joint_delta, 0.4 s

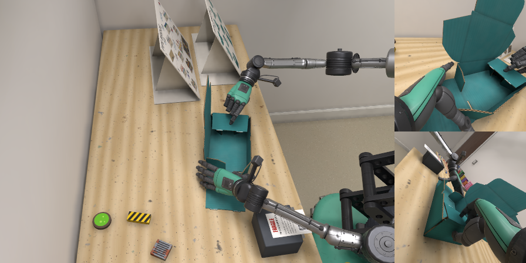R joints 74 23 -52 56 107 -59 -76, 674 -33 68, 24 38 -89, 8 91 41, 25, tips 15 20 124, 14 76 125, 7 44 70, -10 41 62, -21 39 57. L joints 61 48 -53 75 106 -40 13, 654 180 35, -3 -77 -64, -100 4 0, 96, tips 15 36 106, 27 -142 99, 4 -148 108, -17 -143 100, -39 -123 85. Torso joints 187. Base. Camera 607 917 1001, 14 -67 -73, -97 -23 2

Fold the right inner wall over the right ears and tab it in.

R499494496490498496494485t502505500i502490499m500500500r500500499l500500500 L502465514461526471455500t500500501i500499498r500501501l500500500 B500500500
